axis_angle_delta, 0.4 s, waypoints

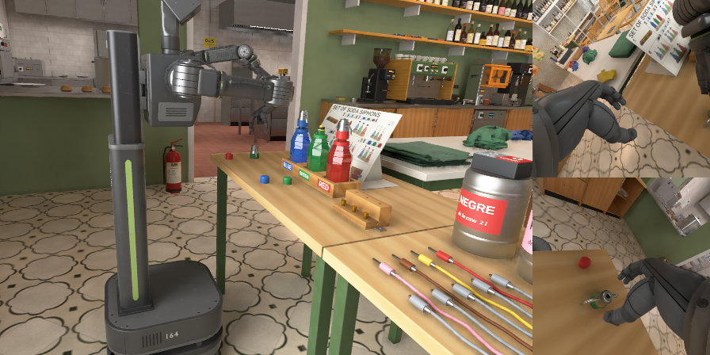R 454 135 886, 0 0 -100, -53 85 0, 59, tips 12 3 104, 20 75 105, 5 75 105, -8 34 55, -18 33 50. L 543 301 1050, 0 -1 -100, -90 44 0, 44, tips 13 -11 104, 20 -68 106, 6 -67 105, -9 -34 56, -18 -33 50. Base. Camera -159 -1330 1123, 40 88 -28, 92 -40 5

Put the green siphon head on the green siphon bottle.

right position: -0.2 2.9 -4.0; rotation: -0.01 -0.01 1.00 10.3; gripper: 6.0; thumb: 0.0 0.0 0.0; index: 0.0 0.0 0.0; middle: 0.0 0.0 0.0; ring: 0.0 0.0 0.0; little: 0.0 0.0 0.0
left position: 0.0 0.0 0.0; thumb: 0.0 0.0 0.0; index: 0.0 0.0 0.0; middle: 0.0 0.0 0.0; ring: 0.0 0.0 0.0; little: 0.0 0.0 -0.1
base: 0.0 0.0 0.0
